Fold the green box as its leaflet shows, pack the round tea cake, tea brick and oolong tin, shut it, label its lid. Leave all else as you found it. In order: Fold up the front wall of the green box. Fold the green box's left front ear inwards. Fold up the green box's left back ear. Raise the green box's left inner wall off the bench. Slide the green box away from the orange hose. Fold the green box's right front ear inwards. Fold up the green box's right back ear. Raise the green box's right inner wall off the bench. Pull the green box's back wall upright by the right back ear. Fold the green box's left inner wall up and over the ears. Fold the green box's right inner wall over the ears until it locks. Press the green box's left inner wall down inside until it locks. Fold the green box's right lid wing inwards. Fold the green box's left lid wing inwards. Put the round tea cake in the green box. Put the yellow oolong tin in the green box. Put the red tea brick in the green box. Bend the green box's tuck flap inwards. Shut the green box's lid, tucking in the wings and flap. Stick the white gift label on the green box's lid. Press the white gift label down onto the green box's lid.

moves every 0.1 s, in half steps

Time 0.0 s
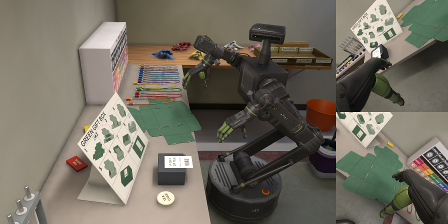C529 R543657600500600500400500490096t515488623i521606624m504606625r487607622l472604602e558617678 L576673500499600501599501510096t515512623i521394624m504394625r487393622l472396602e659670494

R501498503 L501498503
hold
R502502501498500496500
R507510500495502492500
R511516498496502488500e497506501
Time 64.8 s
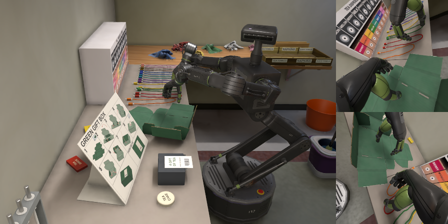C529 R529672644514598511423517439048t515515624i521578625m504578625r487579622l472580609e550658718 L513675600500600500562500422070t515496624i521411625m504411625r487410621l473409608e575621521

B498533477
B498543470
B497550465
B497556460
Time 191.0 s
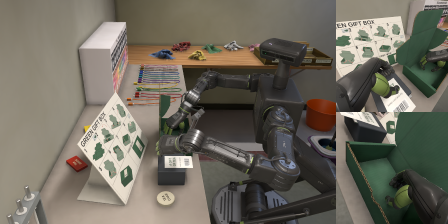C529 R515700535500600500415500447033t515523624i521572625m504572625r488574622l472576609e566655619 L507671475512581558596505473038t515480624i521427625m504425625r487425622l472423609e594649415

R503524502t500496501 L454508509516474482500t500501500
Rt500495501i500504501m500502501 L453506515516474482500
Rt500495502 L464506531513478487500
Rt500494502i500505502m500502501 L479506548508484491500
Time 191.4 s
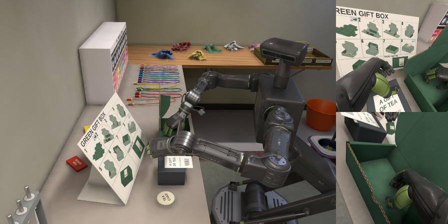C529 R515700535499600500415499447034t515522623i521571624m504573625r488575622l472576609e566655619 L497672479510571569599495491040t515481624i521426625m504425625r487425622l472423609e587648418

Rt500494502i500506502 L495504563505492496500
Rt501493502e500512500 L504502562e486490508
R504524505t501492501i500508501 L504500538
Rt501491501
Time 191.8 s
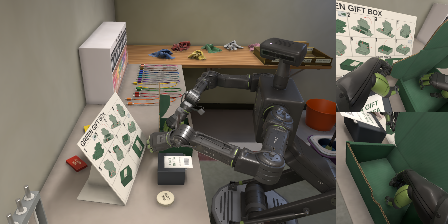C529 R515700535499600500415499447035t515523624i521571625m504575625r488575622l472576609e566655619 L497673490509570571600493495040t515481624i521426625m504425625r487425622l472423609e584647419

Ri500509501
Rt501490501
Rt501489501i501510501
hold
Rt501488501i501510501 L510498499
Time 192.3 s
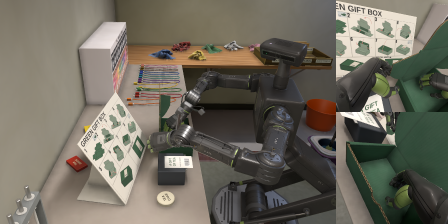C529 R515700535499600499415499447036t515522624i521573625m504575625r488575622l472576609e566655619 L497673490509570571600493494040t515481624i521426625m504425625r487425622l472423609e584647419

R504522505 L527496498498498499500
Rt501487501i500510501 L539496501
L542498505
Ri500508500 L539498513
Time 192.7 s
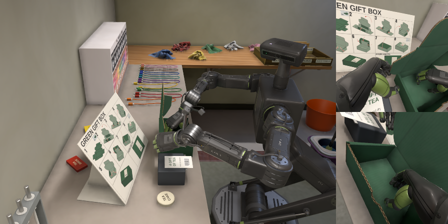C529 R515700535499600499415499447043t515517625i521576626m504575626r488575622l472576609e566655619 L505673490508570571600493496041t515481624i521423626m504425625r487425622l472423609e590648416

L537500521
R504522505t500503500i500498500m500499500 L533498530i500505500
Rt500511498i500493499m500497499 L525496539i501506499
Rt501518497i500489499m500496499 L516496546
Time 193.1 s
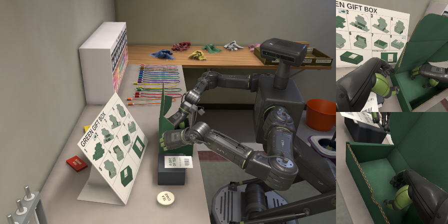C529 R515700535499600500415499447047t515514625i521579625m504575625r488575622l472576609e566655619 L511673495508570571600492496041t515481624i520423626m504425625r487425622l472423609e593649415

Rt501519497m500496499 L509496549i501506499
Ri500489499 L501496548
Rt500505499 L494496546
Rt499488503i500499501m500503501 L498498515
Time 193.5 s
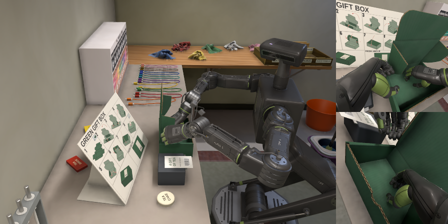C529 R515700534498600498415498447025t516532622i521575625m504571624r488575622l472576609e566656620 L512672504508570571600492496038t515481624i521429625m504425625r487425622l472423609e587647417

Rt499487503 L504498464t500501500i501498501m500499500r500499500l500499500
Ri500498501 L516494430t500513500i501484501m500487500r500487500l500488500
Rt499488502i500497500r500499500 L528486423t500524500i501471500m500481501r500479500l500479497
R507496507t499476501i500509500m500511500r500510500l501508500 L532482428492502502500i500474499m500481500r500479500l500482496
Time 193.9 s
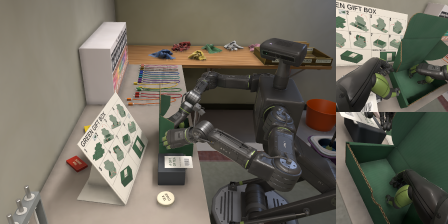C529 R515700535498600498415498447032t515527623i521576626m504574625r488575622l472576609e566655620 L514671494508570571600492496051t515486625i522421626m504419626r487418622l472415609e597650414

R508460510t499473500i500510500 L529480436480506506500i499486499m500487499
R505424508t500482499i500510500 L520484446470510510500i499497500
R506408506t500498500i500503500l500504500e499446494 L506488457465510511500t500501500
R512410510t500506501l500503500e504446505 L498492458465510511500i500501500m500499500
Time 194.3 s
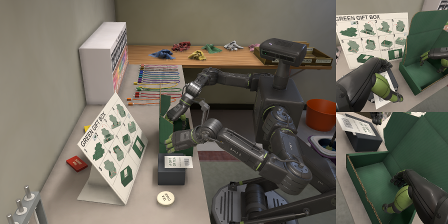C529 R516687536500600500415500447067t515503624i521586626m504584625r488585622l473584609e566648620 L519668479507583555600498491088t515505624i521401625m504402625r487402622l472402605e602651413

R520416520e507452511 L495492459465510511500i500501500
R531430534t500504500l500501500 L494494461465510511500
R544446549t500498500i500503500m500504500r500504500l500501500 L493494462465510511500
R549458562498502499500t500496500l500502500 L491496459463508510500
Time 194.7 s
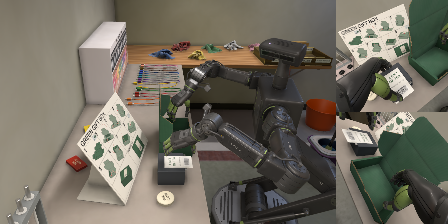C529 R523672543500600500415500447061t515509625i521585626m504585625r488586622l473587609e569640627 L517668468503595530599502483087t515504624i521402625m504402625r487402622l472402605e601650413

R544466568498504499500 L488498459464508508500
R533474571501506498500 L485500457466510509500
R520484569501510498500l500502500 L481502455465510511500
R507490571500512500500l500502499 L478504453463508510500
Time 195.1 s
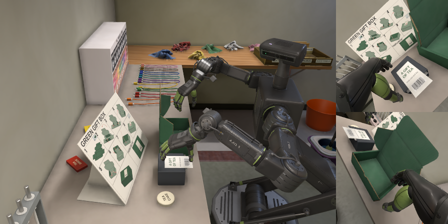C529 R530666558500600500412500452068t514505625i521588626m504588625r488589622l472589609e576639640 L513669457497600504597504476087t515504624i521402625m504402625r487402622l472402605e599649414

R500496571500514500500e532498544 L475506453463508510500
R496498571501514498500e533496542 L472508454464508508500
R493498571501516498500 L469510452464508508500
R493498571500516500500 L469522452465508511500
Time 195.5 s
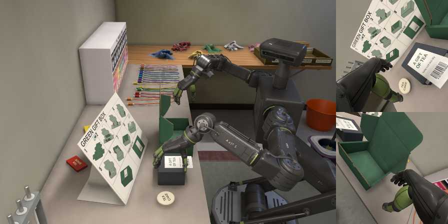C529 R529666574501600500407501462068t514505625i521588626m504588625r488589622l473587610e583639650 L507671445491597476595502469087t515504624i521402625m504402625r487402622l472402605e596648414

R496498571500514500500 L471536453465508511500
R496498571500514500500 L479560466472506506500
R494498569500516500500 L492588483486502503500
R496498552500512500500 L500574496
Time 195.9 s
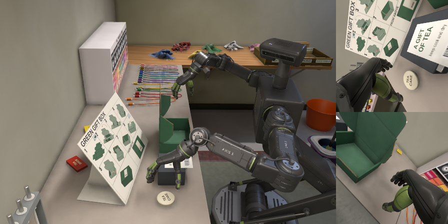C529 R527666587501600500404500472068t514505625i521588626m504588625r488589622l473587610e590641657 L502682437485590459594500465087t515504624i521402625m504402625r487402622l472402605e598650414

R499498523 L502530501499500502500
hold
L502498501
hold
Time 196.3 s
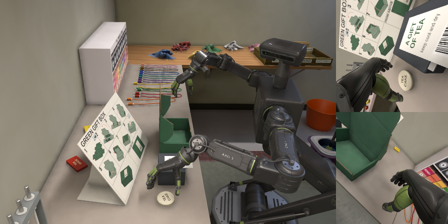C529 R526666592501600500403501475068t514505625i521588626m504588625r488589622l473587610e591641658 L501689436485589458594500465087t515504624i521402625m504402625r487402622l472402605e598650414

hold
hold
R502498504 L504494500
hold
hold
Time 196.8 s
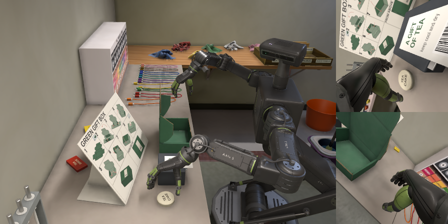C529 R526665592501600500403501475068t514505625i521588626m504588625r488589622l473587610e592641658 L502689436485589458594500466087t515504624i521402625m504402625r487402622l472402605e599650414

hold
L506522502
L511546502499500502500
L509550501
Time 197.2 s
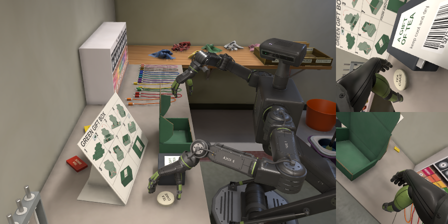C529 R526666592501600500403501475068t514505625i521588626m504588625r488589622l473587610e592641658 L503695436484589458594500466087t515504624i521402625m504402625r487402622l472402605e600651413

L505538503
L503520502
hold
hold
Lt500495500i500506500m500505500r500504500
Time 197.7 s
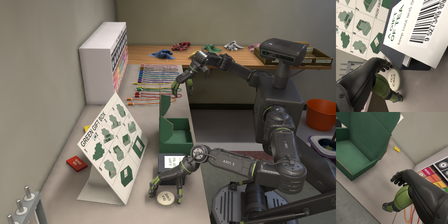C529 R526666592501600500403501475068t514505625i521588626m504588625r488589622l473587610e592641658 L503700436484589458594500466087t515504624i521402625m504402625r487402622l472402605e600651413

hold
Lm500505500
Lt500496500i500505500m500505500r500504500
Lt500496500i500506500m500505500r500504500
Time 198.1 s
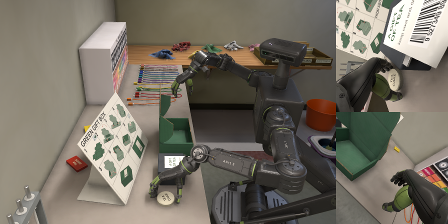C529 R526666592501600500403501475068t514505625i521588626m504588625r488589622l473587610e592641658 L503700436484589458594500466076t515499625i521409625m504408625r487406622l472402605e600651413

L501498503t500496500i500506500m500505500r500504500
Lt500496500i500506500m500505500r500504500l500496498
L502498501t500496500i500506500m500505500r500504500
Lt500496500m500505500r500504500
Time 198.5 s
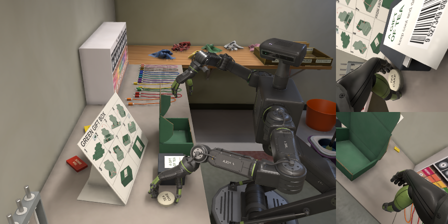C529 R526666592501600500403501475068t514505625i521588626m504588625r488589622l473587610e592641658 L503700436484589458594501466065t515495624i521415625m504414625r487411622l472399604e600651413

Lt500501500i501500500m500505500r500504500l500498499
Lm500505500r500505500
Lt500499500i500501500m500499500r500506500l500499499
Lt500492500i500504500m500499500r500507500
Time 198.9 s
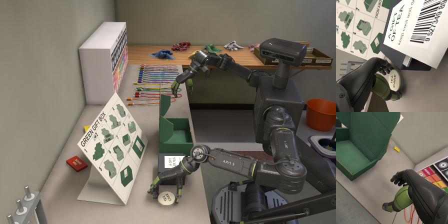C529 R526666592501600500403501475068t514505625i521588626m504588625r488589622l473587610e592641658 L503699436484589458594501466065t515496624i521415625m504418625r487417622l472397603e600651413

Lt501486500i500506500m500501500l500501501
Lt501484500i500508500m500504500l500502501
Li500509500
Li500510499m500506499l500499500
Lt500487499
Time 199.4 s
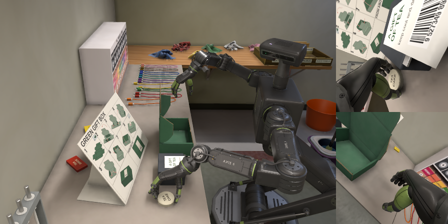C529 R526666592501600500403501475068t514505625i521588626m504588625r488589622l473587610e592641658 L503699436484589458594501466060t515492625i521416625m504417625r487422622l472399604e600651413

hold
L502490501i499509500l500501501
L502456501
L499416502
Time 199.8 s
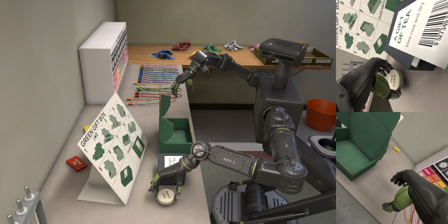C529 R526666592501600500403501475068t514505625i521588626m504588625r488589622l473587610e592641658 L503693436484589458594501466060t515492625i521416625m504417625r487422622l472400605e600651413

L502398504
L509400513498498499500l500499499
L526424538498494499500
L541448566500490500500l500498499
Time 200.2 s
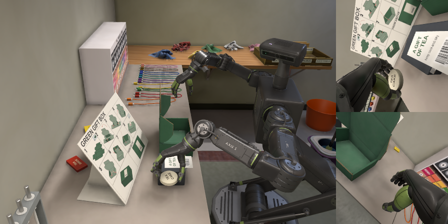C529 R526666592501600500403501475068t514505625i521588626m504588625r488589622l473587610e592641658 L507675442485589457595500468060t515492624i521416625m504417625r487422622l472400604e598649414

L554472584500486500500l500510504
L558488591500484500500l500509504
L559496594500484500500l500497498
L559496594500484500500l500507502e443482526
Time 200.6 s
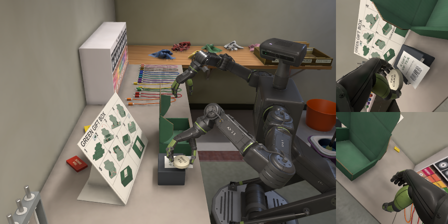C529 R527666592501600500403501475068t514505625i521588626m504588625r488589622l473587610e592641658 L518673459490589456598500478060t515492624i521416625m504418625r487422622l472406607e590648416

L553498595500484500500
L547496601500484500500
L538498605501484498500
L527498607500484500500e396456586
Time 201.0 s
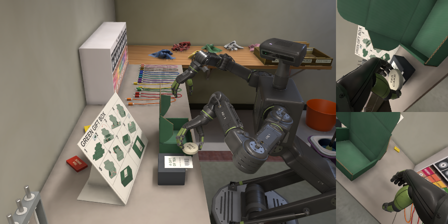C529 R526666592501600500403501475068t514505625i521588626m504588625r488589622l473587610e592641658 L529673484496589455600501491060t515492624i521416625m504418625r487422622l472413609e571643427

L513498610498484499500e404434603
R503498502 L499496610498486499500e421422613
L479500605500488500500e442426610
L460506593502490501500e462434601
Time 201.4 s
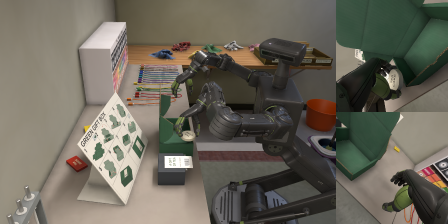C529 R527665593501600500403501475068t514505625i521588626m504588625r488589622l473587610e592641658 L526673507501589454600500502060t515492624i521416625m504418625r487422622l472413609e554627451

L442520572e479448581
L435536546e489466559
L456556522e488496537
L481570507
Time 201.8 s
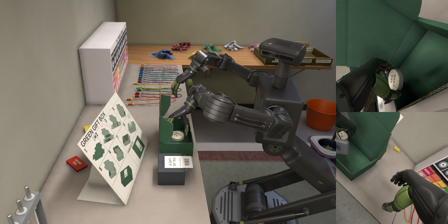C529 R527666593501600500403501475068t514505625i521588626m504588625r488589622l473587610e592641658 L515683517501589454600500503060t515492624i521416625m504418625r487422622l472413609e550620465

L496578500
L498572499
L501552498
L503532499t500490500i500507500m500503500
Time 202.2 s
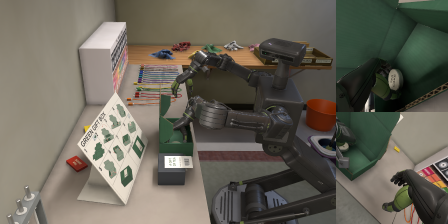C529 R526666592501600500403501475068t514505625i521588626m504588625r488589622l473587610e592641658 L514697516501589454600500503060t515492624i521416625m504418625r487422622l472413609e546628467

L503514499t500497500i500502500m500501500
Lt500501500i500499500m500499500r500499500l500499500
Lt500503500i500497500m500497500r500496500l500497500
Lt500505500i500495500m500495500r500494500
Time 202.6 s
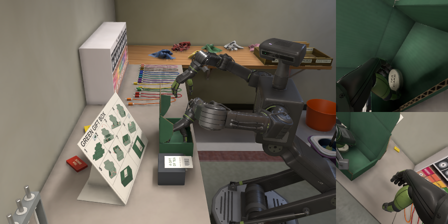C529 R527666592501600500403500475068t514505625i521588626m504588625r488589622l473587610e592641658 L515698516501589455600500503065t515495624i521413626m504415625r487420622l472411609e546629467

Lt500511500i500489500m500488500r500483500l501493498
Lt500508500i500491500l500493497
Lt500504500
Li500499500
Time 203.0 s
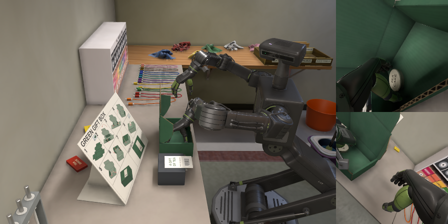C529 R527666593501600500403501475068t514505625i521588626m504588625r488589622l473587610e592641658 L514698516501589455600500503083t515503625i521404626m504404625r487404622l473406608e546629467

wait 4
L501500498
hold
hold
hold
R504500527508494503500t501490500i500511500m500511500r500511500l499509497 L503458499e509474496
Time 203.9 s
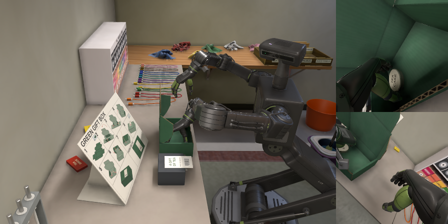C529 R527666592501600500403501475068t514505625i521588626m504588625r488589622l473587610e592641658 L514698516501589455600500503083t515503625i521404626m504404625r487404622l473406608e546629467

R506502554515490507500 L503418499e519452493
R509502567516488508500t500492499 L504402500
R509502565515488507500l500506497 L508408498
R507502564515488507500l500504498 L529418488
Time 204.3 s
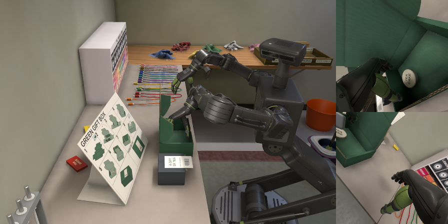C529 R527666606495599511406499467088t515495625i521599626m504599625r488599622l472596607e599642664 L515680516501589455600501503083t515503625i521404626m504404625r487404622l473406608e550619464

R507502564515488507500 L553430477e539446475
R508502562516488508500 L566446459506502499500e551454449
R508502562516488508500 L569456444513504499500e556486415
R506502561515488507500 L554466430523510498500e566522385
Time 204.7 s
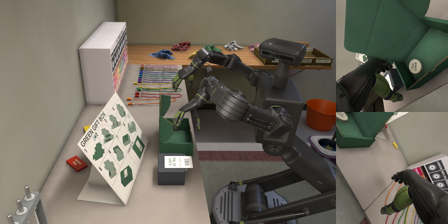C529 R528667621487597521409497458089t515495624i521599626m504599625r488600622l473597606e609645669 L528667508500591459600501501083t515503625i521404626m504404625r487404622l473406608e561612452

R505504563516488505500 L534474424528514497500
R506502561517488506500 L518478426531514496500
R507504564516488508500 L511482427533514497500
R507504564515488507500 L507482429533516497500
